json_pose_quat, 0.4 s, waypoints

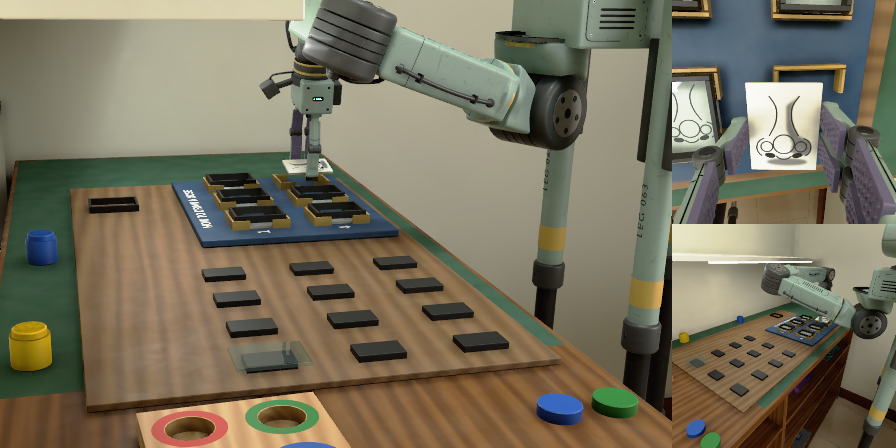R 493 -284 873, 0 -18 -98, -1 -98 18, 55. Base. Camera 899 1250 1209, -28 -92 -27, -96 28 2
{"arm": {"position": [0.493, -0.284, 0.873], "rotation": [0.088, 0.996, -0.007, -0.001], "gripper": 0.055}, "base": [0.000, 0.000, 0.000]}

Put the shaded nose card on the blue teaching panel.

{"arm": {"position": [0.496, -0.312, 0.865], "rotation": [0.092, 0.996, -0.007, 0.001], "gripper": 0.049}}
